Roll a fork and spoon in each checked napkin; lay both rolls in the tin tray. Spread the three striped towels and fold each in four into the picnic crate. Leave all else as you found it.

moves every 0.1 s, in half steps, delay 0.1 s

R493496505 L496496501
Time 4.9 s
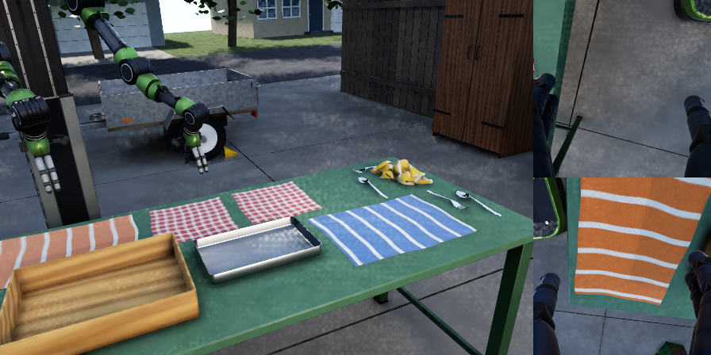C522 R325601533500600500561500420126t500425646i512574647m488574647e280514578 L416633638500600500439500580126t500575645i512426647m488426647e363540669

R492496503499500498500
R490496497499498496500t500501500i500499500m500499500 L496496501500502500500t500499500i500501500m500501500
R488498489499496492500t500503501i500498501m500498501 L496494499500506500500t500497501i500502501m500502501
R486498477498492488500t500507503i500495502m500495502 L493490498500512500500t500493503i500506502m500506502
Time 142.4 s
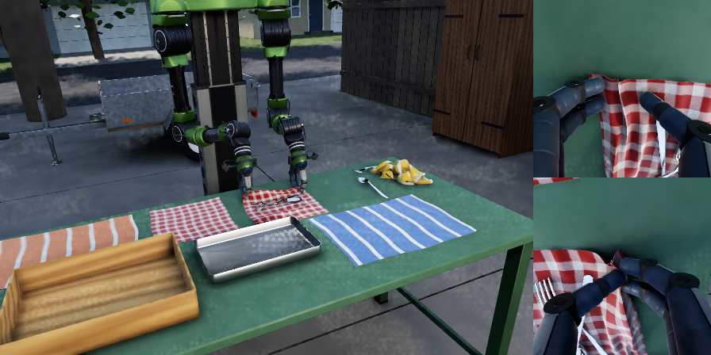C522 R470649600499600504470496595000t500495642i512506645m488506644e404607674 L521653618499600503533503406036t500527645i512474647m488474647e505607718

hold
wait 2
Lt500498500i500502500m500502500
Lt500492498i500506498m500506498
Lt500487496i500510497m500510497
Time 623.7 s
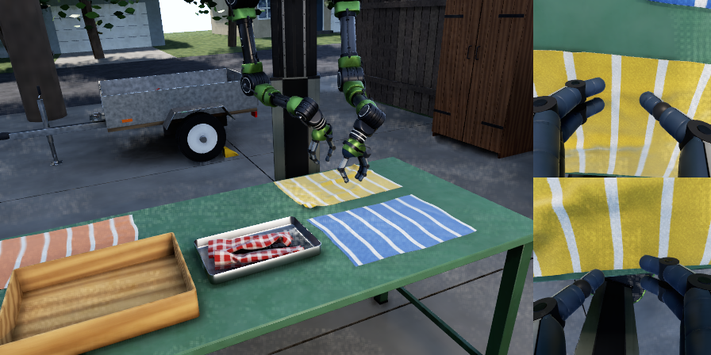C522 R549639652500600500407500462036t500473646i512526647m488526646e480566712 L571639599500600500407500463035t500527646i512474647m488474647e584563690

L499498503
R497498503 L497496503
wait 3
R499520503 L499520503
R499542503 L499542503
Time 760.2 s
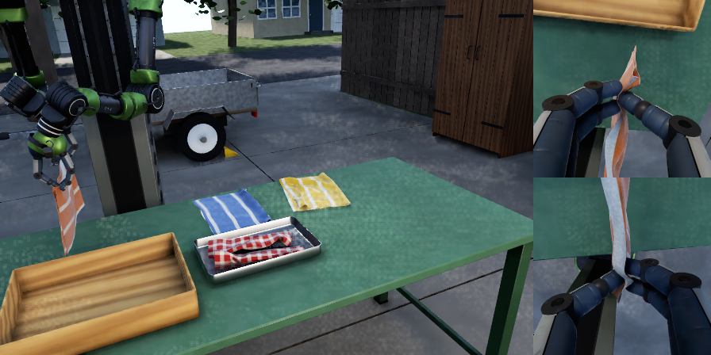C522 R329593556500600500408500462000t500494642i512507644m488509645e279553627 L350593503500600500408500462000t500506643i512492645m488492645e392553591

hold
hold
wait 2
R503504503 L501504504499500503500
R506510504499500503500 L504510505
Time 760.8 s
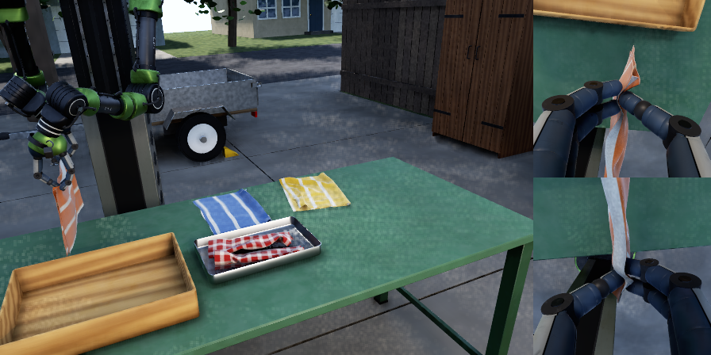C522 R329593556500600500408500462000t500494642i512507644m488509645e279553627 L350593503500600500408500462000t500506643i512492645m488492645e392553591

R511524507498500505500 L511522507498500505500
R516534509496500508500 L516534509496500508500
R524546513497500510500 L526546512497500510500
R533550516495500510500 L533552516495500510500
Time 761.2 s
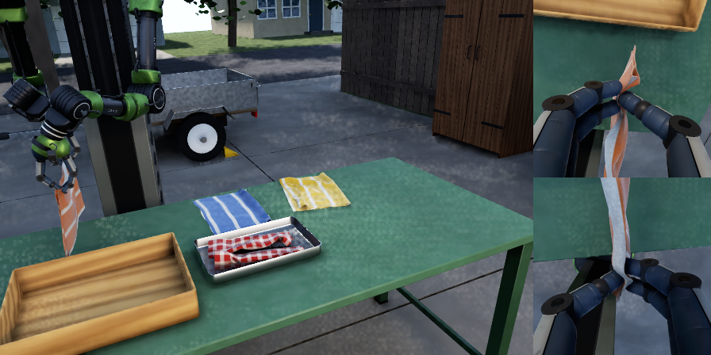C522 R330596556498600499408498462000t500494642i512507644m488509645e278553627 L351596504498600499408498462000t500506643i512492645m488492645e393554593

R540554518493500511500 L541554520494500513500
R545552520493500511500 L546552522494500513500
R550550523493500511500 L552550522494500513500
R555546525493500511500 L555546523494500513500
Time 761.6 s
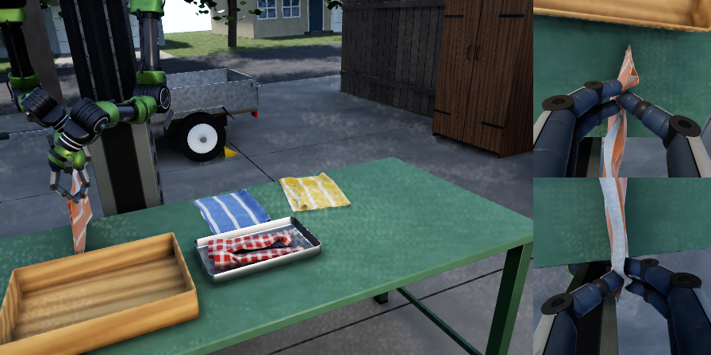C522 R336605559491600496408491462000t500494642i512507644m488509645e274553624 L357604506491600497408490462000t500506643i512492645m488492645e396556599

R556546527493500511500 L556548527494500513500
R558544526491498512500 L556546527494500513500i500508497
R555546525492498513500 L555546525495500515500
R555546525492498513500 L555546525495500515500
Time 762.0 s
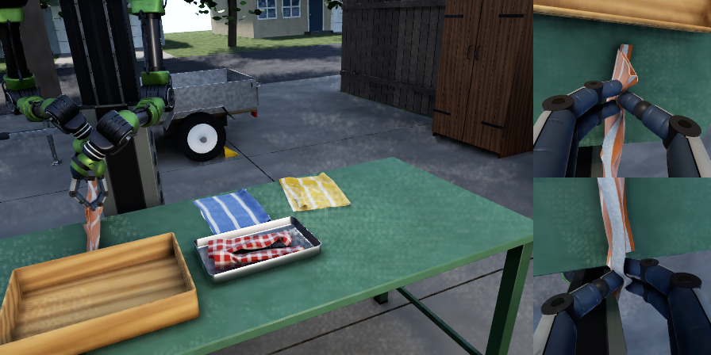C522 R345613562484598492409482463000t500494642i512507644m488509645e273554618 L366612510484598493409482463000t500506643i512492645m488492645e398556606

R554546526489500512500 L555546523495500515500
R554546526489500512500 L555546525495500515500
R554546526489500512500 L554546526495500517500
R555546525489498512500 L554546526495500517500
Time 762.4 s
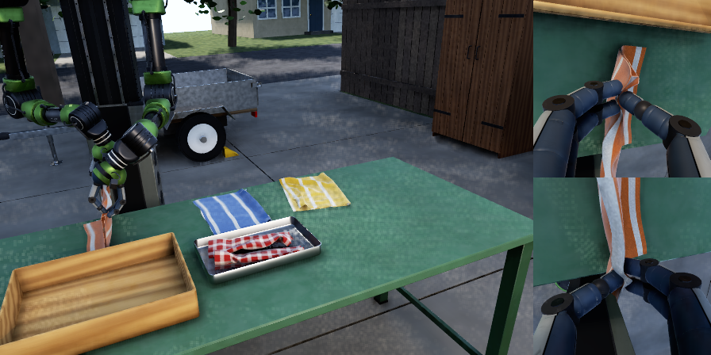C522 R354620566476596487411473463000t500494642i512507644m488509645e277556610 L375620513475596490411473463000t500506643i512492645m488492645e400557610

R555546525489498512500 L553548524495500515500
R554546526489498512500 L553548524495502515500
R551546524489498512500 L553548524495502515500
R551546524489498512500 L553548524495502515500
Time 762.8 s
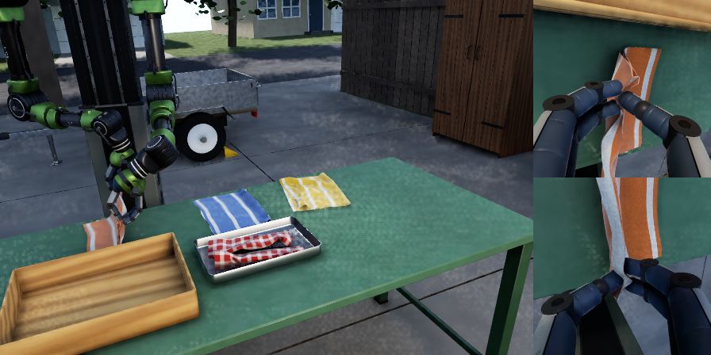C522 R363628570469593481414464465000t500494642i512507644m488509645e285557605 L384628517466593488414464464000t500506643i512492645m488492645e400557611

R551546524491498512500 L553548524496500514500
R553548524491498510500 L553548524496500512500
R553548524491498510500 L553548524496500512500
R554548526491498510500 L553546524495500510500
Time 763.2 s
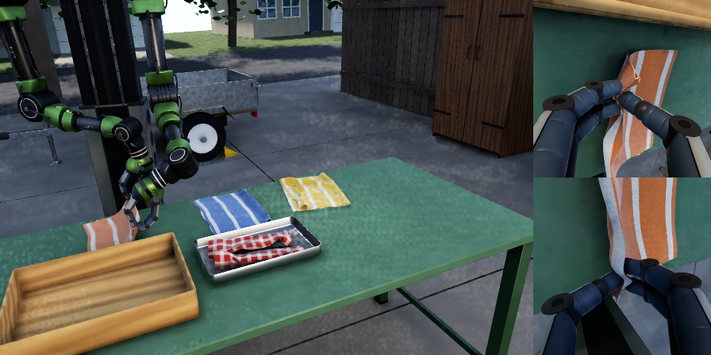C522 R371636573462589475417455466000t500494642i512507644m488509645e297557601 L393636521458589485417455466000t500506643i512492645m488492645e402557607

R556550527490496508500 L555548525498500511500
R556550527492496507500 L557550524497502510500
R549548525493496505500 L550546523499502509500
R538540518495498504500 L538538518
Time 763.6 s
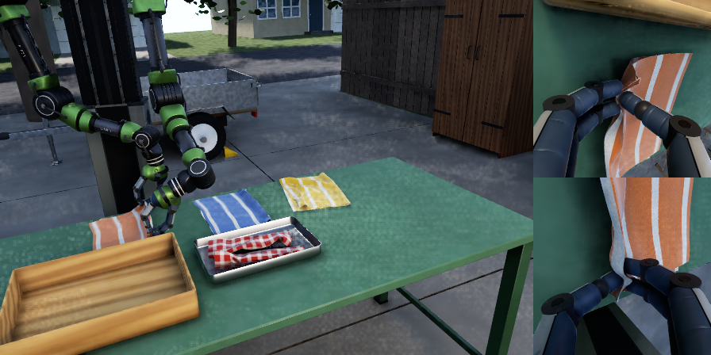C522 R380645577458585470421449467000t500494642i512507644m488509645e311554600 L402644524452586483421449467000t500506643i512492645m488492645e408555600

R526530514 L526528514
R516522509 L516522509
R509514507 L508514506
R503510503 L503508503
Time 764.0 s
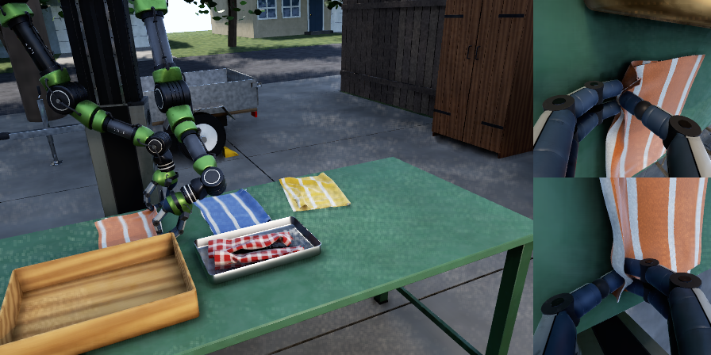C522 R386651579456584467422446468000t500494642i512507644m488509645e322551600 L408650527449584483422447468000t500506643i512492645m488492645e414553594

L501504504
hold
R499500503499500498500
hold
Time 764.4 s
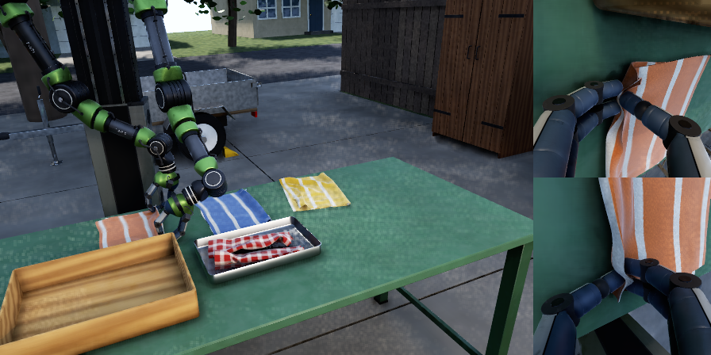C522 R387652580456584467422447468000t500494642i512507644m488509645e324550600 L408652527450585484422447468000t500506643i512492645m488492645e415553592

L498498501
hold
hold
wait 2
R496498501 L496498501
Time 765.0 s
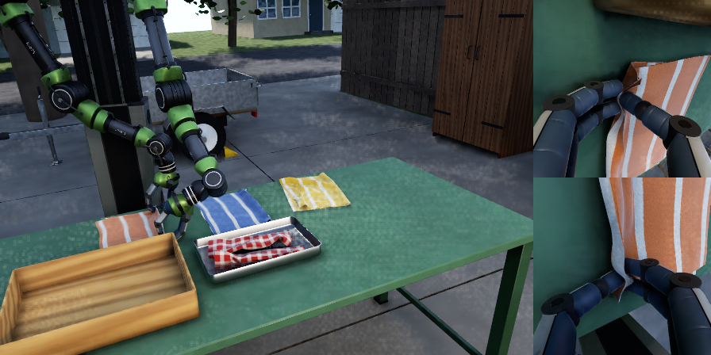C522 R387652580457584467421447468000t500494642i512507644m488509645e324550600 L408652527450585484421447468000t500506643i512492645m488492645e415553592

hold
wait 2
R498498501 L498496501
R499496503t500502499i500498499m500496498 L501494502t500495498i500504498m500504498
R501494502t500495502i500504501m500502500 Lt500505501i500497500m500497500
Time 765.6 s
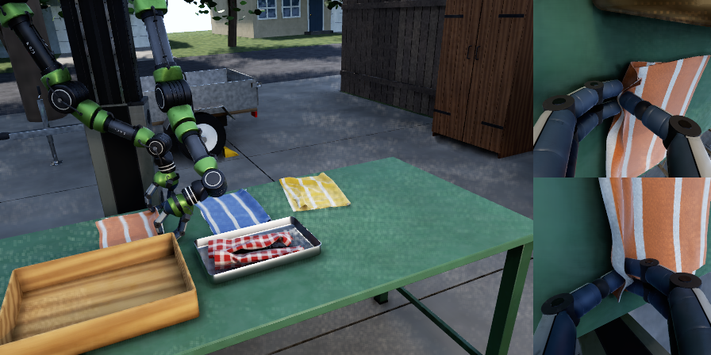C522 R387652580457584467421447468000t500494642i512507644m488509645e323551600 L408652527450585484421447468000t500506643i512492645m488492645e415553592

R501494502t500489504i500510503m500507502 L499494504t500509502i500494501m500493501
R499494503t500487504i500511503m500509502 L499494503t500514503i500490502m500490502
Ri500508501m500507501 Lt500510502
R499496503t500496500 Lt500505501i500495501
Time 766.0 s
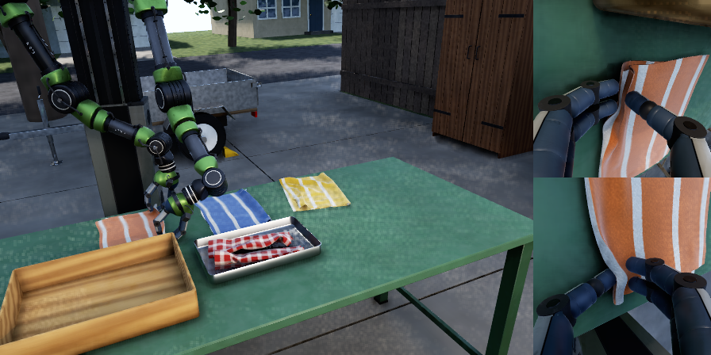C522 R387651580457584467421447468012t500485645i512514646m488515646e323551600 L408651527450585484421447468010t500514645i512487646m488487646e414553593

Rt500499500i500501500m500501500
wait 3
L499498503
R501498504 L501498504
R508498506 L508498506
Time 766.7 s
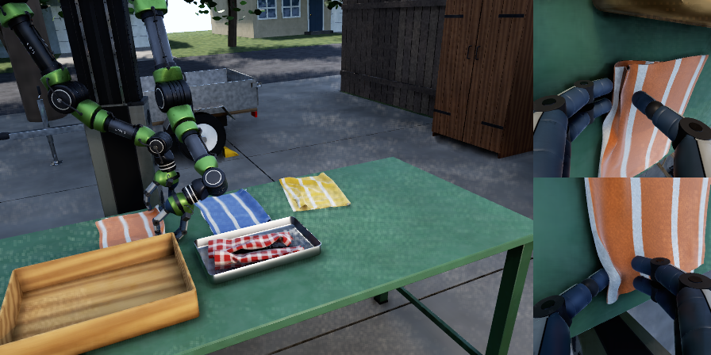C522 R387651580457584467421447468020t500481646i512518647m488518646e323551600 L409651527450585484421447468020t500519646i512482647m488482647e414553593

R523498511502500495500 L523496511501500496500
R536498517504500492500 L536496517502500493500
R536496517504500488500 L536494519504500488500
R528488513505500485500 L528488513505500485500
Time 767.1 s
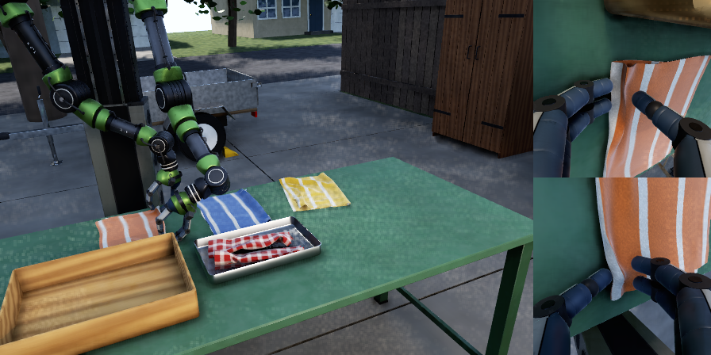C522 R390651581458585468421449467020t500481646i512518647m488518646e326550600 L412650528451586484421449468020t500519646i512482647m488482647e415553594

R508466506508500480500 L508468506508500480500
R494448500509500478500 L494448500509500478500
R487452498507500483500 L487452498509500482500
L489468500
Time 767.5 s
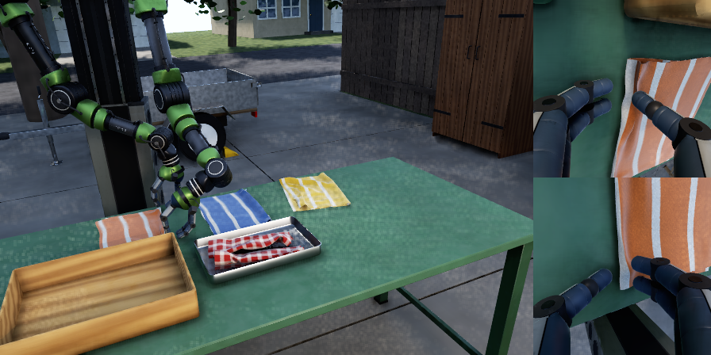C522 R394647582467590471416458465020t500481646i512518647m488518646e320552600 L415647530460591487416458466020t500519646i512482647m488482647e410555601

R494488500
hold
R503498501500500500500 L503500501
hold
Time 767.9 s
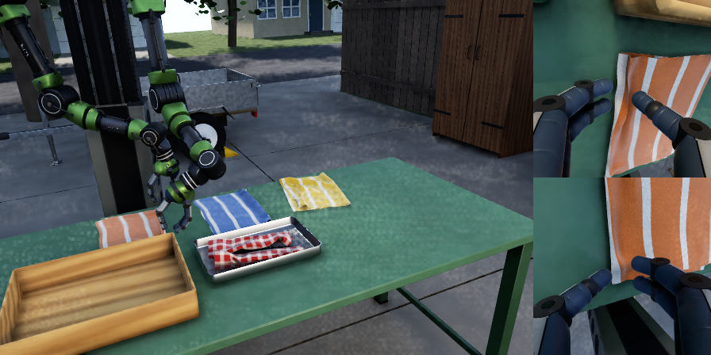C522 R393643582471592473414462465020t500481646i512518647m488518646e314554600 L414643529464593490414462465020t500519646i512482647m488482647e407556604

hold
hold
R494498502
L497498503
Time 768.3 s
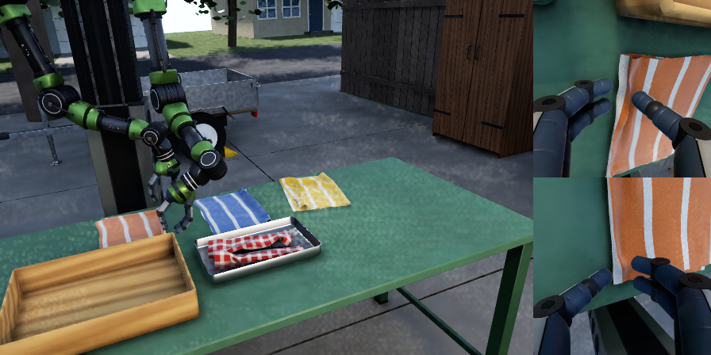C522 R393643582471592473414462465020t500481646i512518647m488518646e314554600 L415643529463592489414462465020t500519646i512482647m488482647e407556604

hold
hold
R489496498501500497500i500501500 L501494502497502497500
R478492491504498492500t500499500m500501500 L501490504495506493500t500502500i500499500m500499500
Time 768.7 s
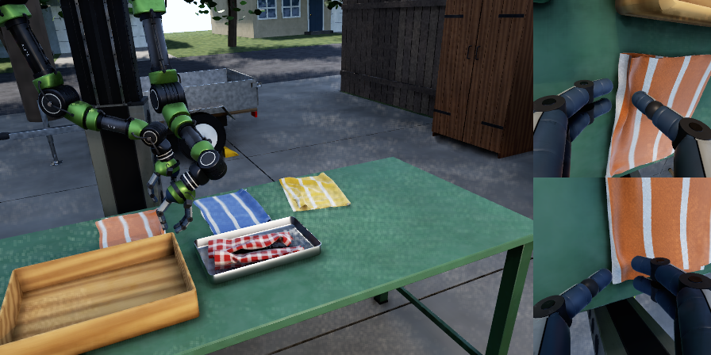C522 R393643582471592473414462465020t500481646i512518647m488518646e314554600 L414643530463592489414462465020t500519646i512482647m488482647e407556604

R453486481506496487500 L507482508493514486500
R432480469508492480500t500497500i500502500m500503500 L511474513491524480500t500503500i500497500m500497500
R408472456511486477500t500498500i500502500m500502500 L515466518486534473500
R392468447512480474500t500497500i500503500m500503500 L518460521484544467500t500502500i500497500m500497500
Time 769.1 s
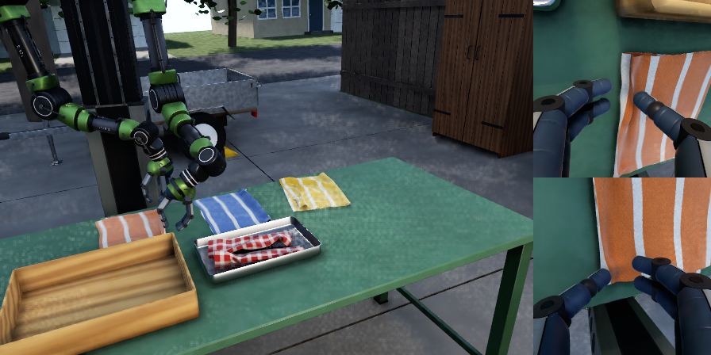C522 R387641580477594475413468462022t500480646i512519647m488519646e304556601 L416641530469594488410467472023t500521646i512481647m488481647e405556606

R386464442510474475500 L519460525483552464500
R387466444507468478500t500498500i500503500m500502500 L520462527483556464500t500502500i500498500m500498500
R392468445501460485500i500502500 L517466530481562464500
R393470444495452491500t500498500i500502500m500502500 L516470533481566464500t500502500i500498500m500498500
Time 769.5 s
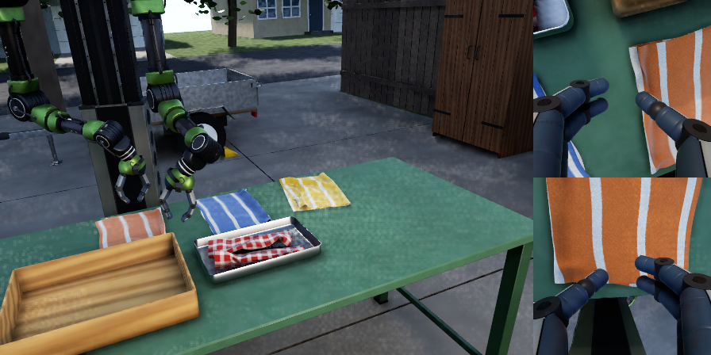C522 R370636571493598480415484449028t500477646i512522647m488522646e282557606 L419635534484598485401484500028t500523646i512478647m488478647e402557611

R395472442489440498500 L511474537482570462500
R397474441484430502500i500501500m500502500 L510474541483574459500t500502500i500498500m500498500
R399474442477420506500i500501500 L508476546485578459500t500501500
R402476445474412511500t500499500i500502500 L505478549487580458500t500501500
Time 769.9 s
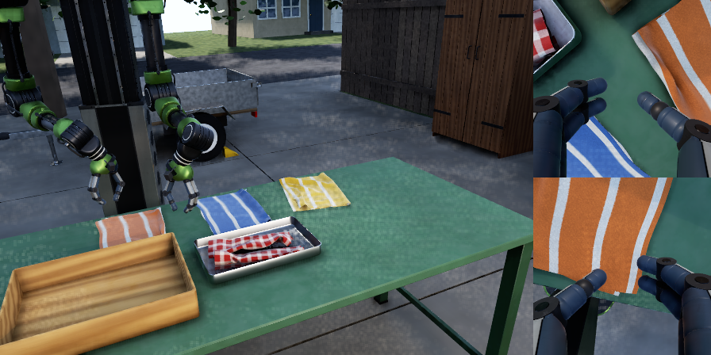C522 R353631561504597475435484426032t500475646i512524647m488524646e274555616 L422630539498597478408507539032t500525646i512476647m488476647e398557618

R408478450470408517500m500501500 L502480548491582457500
R416482453469406521500t500498500m500501500 L500482547493584456500t500501500i500499500m500499500
R429486461469408528500 L499486545497584456500
R443488469473410531500i500501500m500501500 L496490542502584459500t500502500i500498500m500498500
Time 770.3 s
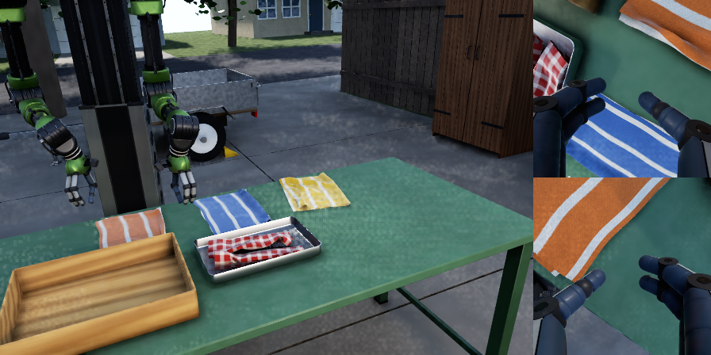C522 R338627552514592465480468408034t500474646i512525647m488525647e275554622 L423627547509595469439530574034t500526646i512475647m488475647e393556628

R459492480478416535500m500501500 L492494537506582464500
R472496487483420536500t500499500i500502500m500502500 L488496532512582468500
R480500492488422538500 L487498528515582471500
R484500497492422539500t500498500 L483500525518582472500t500501500i500499500m500499500
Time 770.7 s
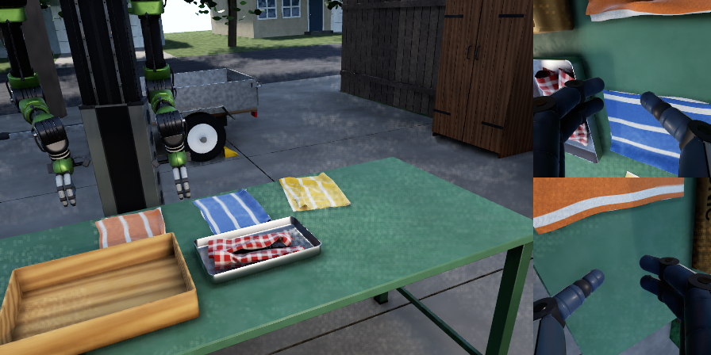C522 R330626548518590460531457415037t500473646i512526647m488526647e275554623 L422626553514593466488536592037t500528646i512473647m488474647e393554637

R485500499497422539500m500501500 L481502524519582474500
R486500503501422538500i500501500m500501500 L478502523521582476500t500502500i500498500m500498500
R487502505503420537500 L478502521522584477500
R487502507506420534500t500499500i500501500m500501500 L477500519522584479500
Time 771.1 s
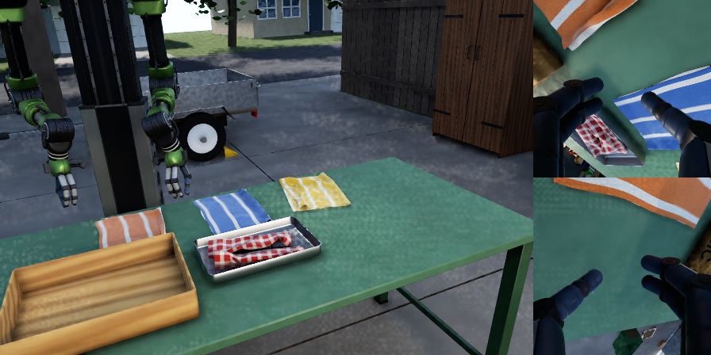C522 R327626547515592465573466441040t500471646i512528647m488528647e275554619 L419626557512594469537524590039t500529646i512472647m488473647e396553642

R487502507507420532500m500501500 L475502519523586481500
R487502507509420531500t500499500i500502500m500502500 L473502520521586482500t500501500i500499500m500499500
R490502508508420529500 L472502518520586484500
R493502509507420527500t500499500 L471502519521586486500t500501500i500499500m500498500
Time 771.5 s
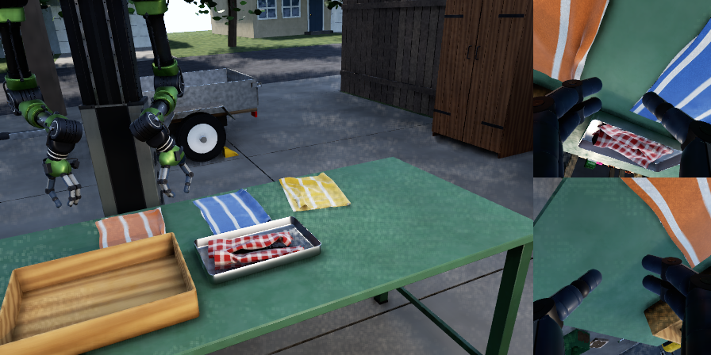C522 R325626548511596475597483480042t500470646i512529647m488529647e275555617 L415626560510597477577508563042t500530646i512471647m488471647e401552646

R493502511506420523500 L470502517519588487500
R495504510505420521500t500498500i500501500m500501500 L469502515517588488500t500501500i500499500
R500504511507420519500 L465504516515588488500
R504506511506420517500m500501500 L462506513514588491500t500501500i500498500
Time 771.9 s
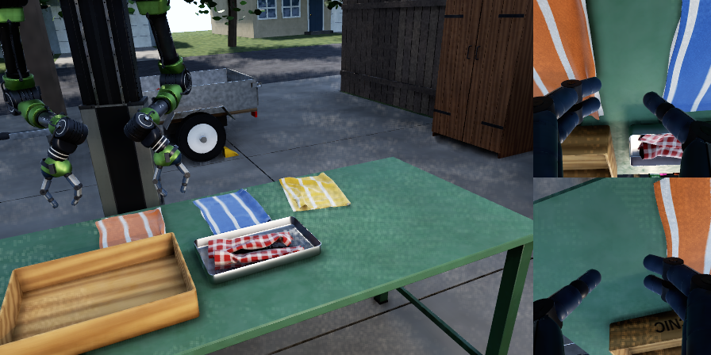C522 R324627550507598483597497525044t500469646i512530647m488530647e272554617 L411627563507598484598496518044t500531646i512470647m488470647e407550650

R510508516505422515500m500501500 L456510513514588493500
R516512516505422513500t500499500i500501500m500501500 L450512509513588493500t500501500m500499500
R522514520506422511500m500501500 L445514507513588495500
R526516520506422511500i500502500m500501500 L440516504511588496500t500502500m500498500
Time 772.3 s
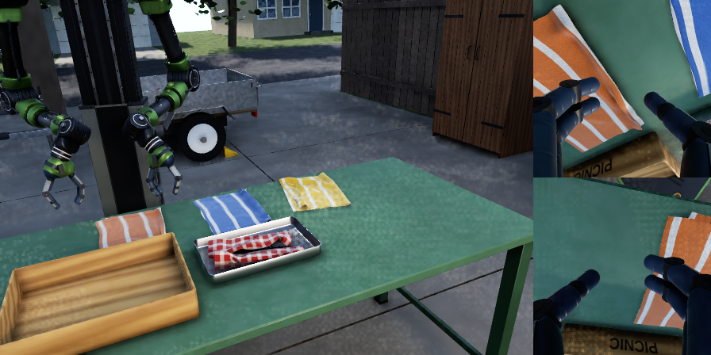C522 R325628552504599490576504565046t500468646i512531647m488531647e269553618 L404628565505599489594492468045t500532646i512469647m488469647e414548653

R531518523507424508500m500501500 L435518502512588498500
R536518525506424506500t500499500m500501500 L431520503510588499500i500499500
R539520527506424506500m500501500 L428520500511588500500
R542520528506426504500 L428520500509588501500
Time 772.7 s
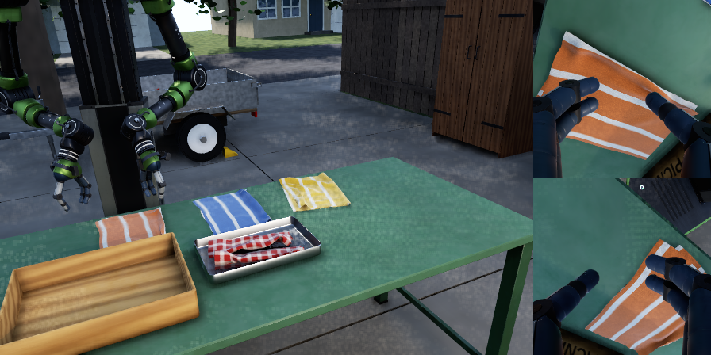C522 R330631556501600495540504591048t500467646i512532647m488532647e266553617 L393631566503600494567494426048t500533646i512469647m488468647e421547652

R541520526506432504500 L433518496507580502500
R535518522505444502500t500499500m500501500 L442516497505568502500i500499500
R527512516504458501500 L454512497505550502500
R519508510504472499500 L470508498503532503500
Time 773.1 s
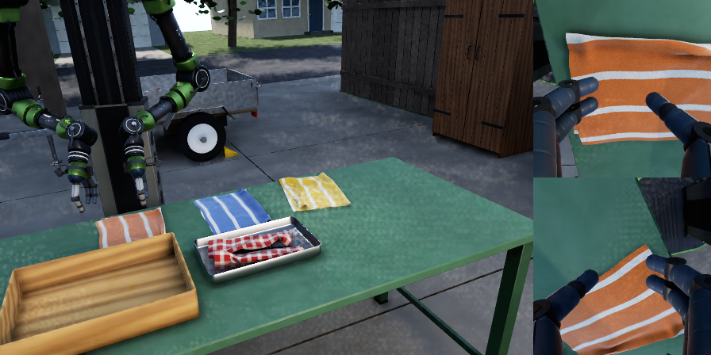C522 R337635560499600498502502600049t500466646i512532647m488532647e265553616 L382634566501600498526498403048t500533646i512468647m488468647e423547649

L483504500501518504500
L492502501501508502500
R501500502
R501500502500500500500
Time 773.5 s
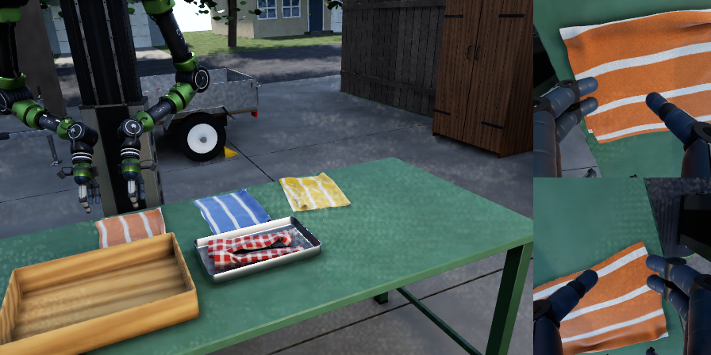C522 R339636561500600500489500599050t500466646i512532647m488533647e265553616 L378636565500600499511499401049t500533646i512467647m488468647e423548648

hold
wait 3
R502500499 L502500499
L504502499
hold
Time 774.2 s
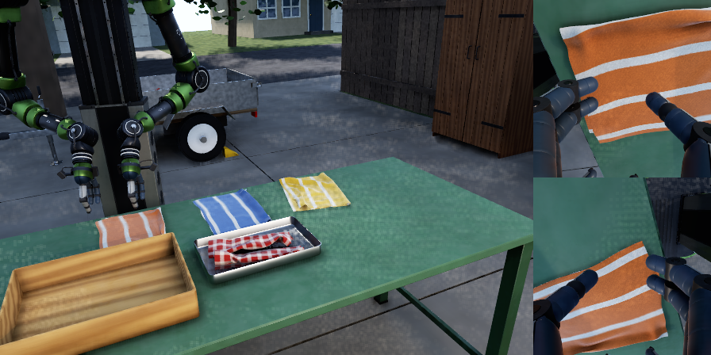C522 R340636561500600500489500599050t500466646i512532647m488533647e265553615 L378636565500600500511500401049t500533646i512467647m488468647e423548648

hold
hold
B501500501
B506498510
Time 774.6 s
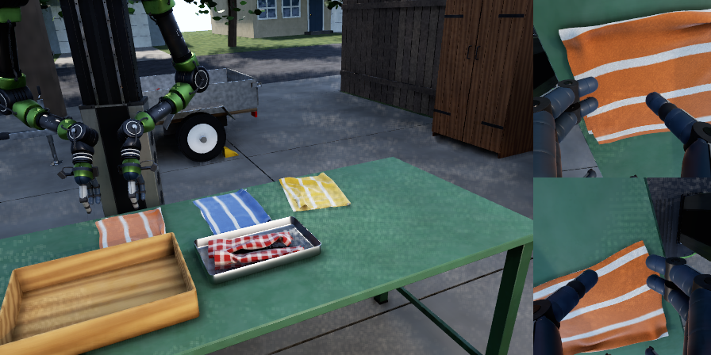C522 R340636561500600500489500599050t500466646i512532647m488533647e265553615 L379636565500600500511500401049t500533646i512467647m488468647e422548648

B515495526
L499500498 B526493545
B534492558
B538491564
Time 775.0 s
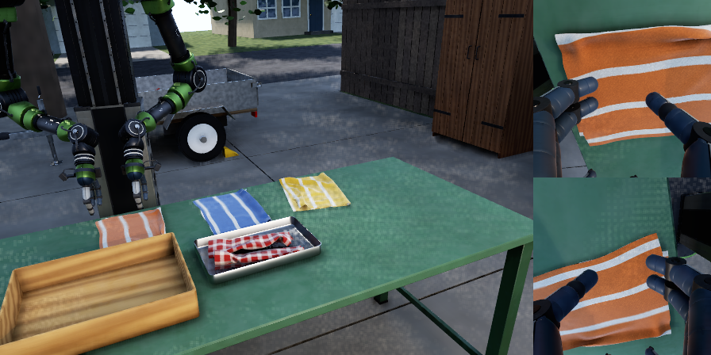C522 R345635555500600499480501598050t500466646i512532647m488533647e265553604 L383636562500600499520499402049t500533646i512467647m488468647e420548648

B537490562
B532491554
B523494540
B512497521
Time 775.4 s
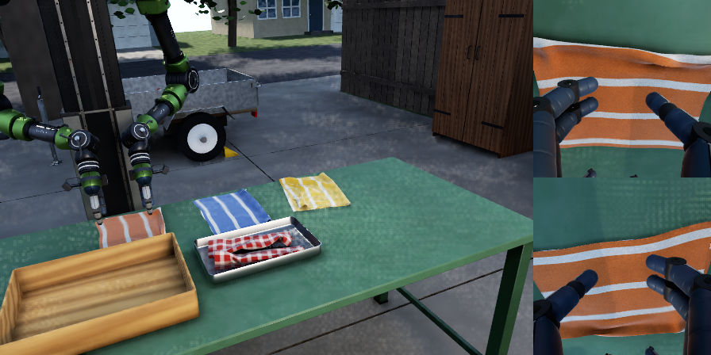C522 R356636539500600501464499593050t500466646i512532647m488533647e269553576 L392636553500600500536500407049t500533646i512467647m488468647e414548646

hold
hold
hold
hold
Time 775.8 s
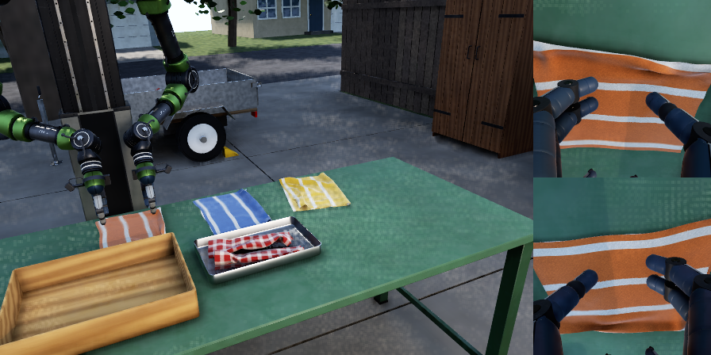C522 R357636539500600500462500593050t500466646i512532647m488533647e270553570 L394636554500600499538499407049t500533646i512467647m488468647e413548646

hold
hold
hold
hold
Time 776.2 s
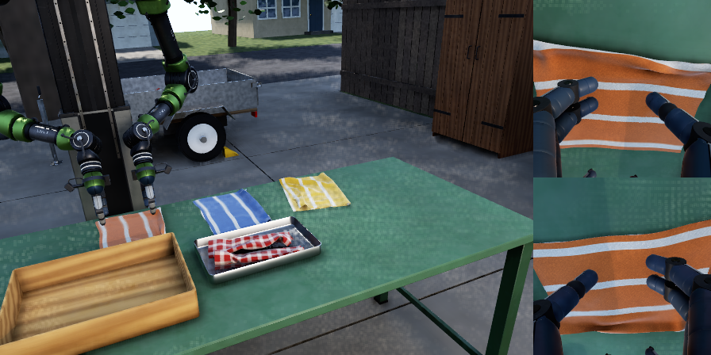C522 R357636539500600500462500593050t500466646i512532647m488533647e270553570 L393636553500600500538500407049t500533646i512467647m488468647e413548646

hold
R501514504t500499500i500502500m500501500 L496514501t500501500m500499500
R503530503t500498500i500503500m500502500 L496530499t500503500i500497500m500497500
R507546502 L492546496
